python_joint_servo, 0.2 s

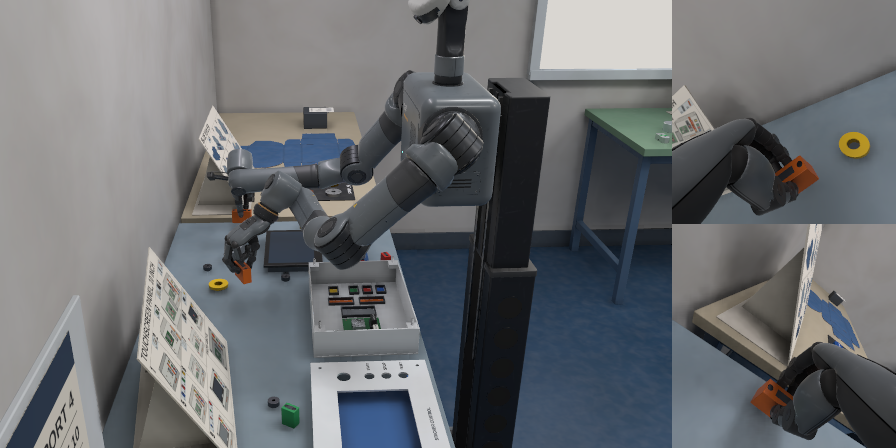R joints 23 25 0 60 -12 -85 92, 563 -532 60, 1 0 -100, -7 -100 0, 17, tips 17 31 123, 25 64 124, 6 64 124, -14 43 56. L joints 47 16 -74 91 13 -96 105, 530 -52 115, 0 0 -100, -91 -42 0, 17, tips 17 -30 123, 25 -63 125, 6 -64 124, -14 -42 57. Torso joints 761. Base. Camera 400 1526 928, -6 -91 -41, -100 6 1
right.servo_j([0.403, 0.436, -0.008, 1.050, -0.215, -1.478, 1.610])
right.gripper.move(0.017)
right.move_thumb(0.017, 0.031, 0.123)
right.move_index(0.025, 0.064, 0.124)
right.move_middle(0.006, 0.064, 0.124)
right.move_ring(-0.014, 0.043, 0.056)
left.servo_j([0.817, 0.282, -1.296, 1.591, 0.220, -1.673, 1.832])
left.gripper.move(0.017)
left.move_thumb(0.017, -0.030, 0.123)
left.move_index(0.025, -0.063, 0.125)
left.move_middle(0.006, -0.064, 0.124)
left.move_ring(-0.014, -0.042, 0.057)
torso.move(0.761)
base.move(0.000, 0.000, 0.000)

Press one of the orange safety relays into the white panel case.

right.gripper.move(0.002)
right.move_thumb(0.020, 0.055, 0.114)
right.move_index(0.024, 0.053, 0.121)
right.move_middle(0.006, 0.052, 0.120)
right.move_ring(-0.013, 0.042, 0.056)
left.servo_j([0.789, 0.426, -1.335, 1.828, 0.207, -1.590, 1.675])
left.gripper.move(0.002)
left.move_thumb(0.019, -0.046, 0.118)
left.move_index(0.024, -0.055, 0.122)
left.move_middle(0.006, -0.057, 0.122)
left.move_ring(-0.013, -0.042, 0.057)
